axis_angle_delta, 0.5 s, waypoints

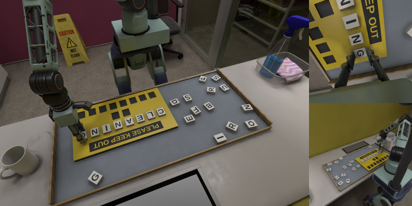R 441 -370 800, 0 0 -100, 100 1 0, 41. Base. Camera 904 -190 1400, -64 20 -74, 33 94 -4

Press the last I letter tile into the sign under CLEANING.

position: 0.0 0.1 0.5; gripper: 5.6
base: 0.0 0.0 0.0
